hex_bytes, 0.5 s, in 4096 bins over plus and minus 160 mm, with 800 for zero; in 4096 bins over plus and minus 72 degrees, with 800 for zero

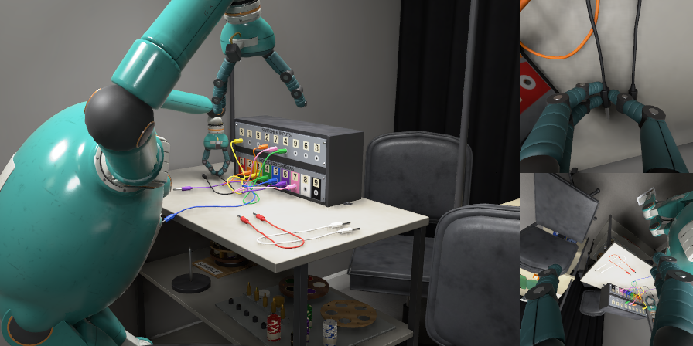R -3 98 960, 16 94 31, -96 7 27, 126, tips 0 -75 146, 12 74 147, -12 74 147. L -163 461 1978, -1 100 5, -99 -1 -13, 7, tips 0 11 144, 12 -13 146, -12 -13 147. Base. Camera 490, 0 23 97, 100 0 0

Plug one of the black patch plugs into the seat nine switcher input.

8008008008008008000008008008008008008008008008009BC83E33385F76F8B5FFF800800800800800800800800800800800800
